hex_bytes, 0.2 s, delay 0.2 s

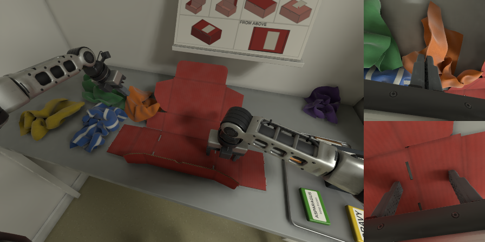R 139 502 284, 3 99 13, 97 0 -25, 80. L -235 428 536, 35 88 31, 91 -24 -34, 2. Base. Head 9 49. Camera 1358, 0 75 66, 100 0 0

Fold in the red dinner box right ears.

800800800800800800453800800800800800800F30800800800800800
